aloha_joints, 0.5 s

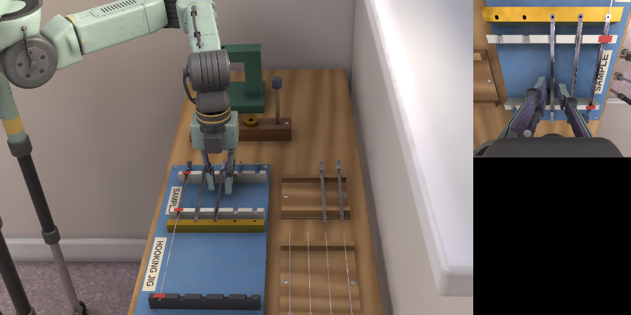R joints -34 92 87 120 -94 -92 11, 604 -183 29, 0 0 -100, -99 11 0, 20. Torso joints 589. Camera 645 -1151 785, 0 81 -59, 100 -4 -6
[-0.599, 1.609, 1.510, 2.093, -1.636, -1.602, 0.188, 0.17, 0.589]

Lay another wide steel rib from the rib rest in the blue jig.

[-0.547, 1.648, 1.481, 1.886, -1.673, -1.630, 0.338, 0.17, 0.588]
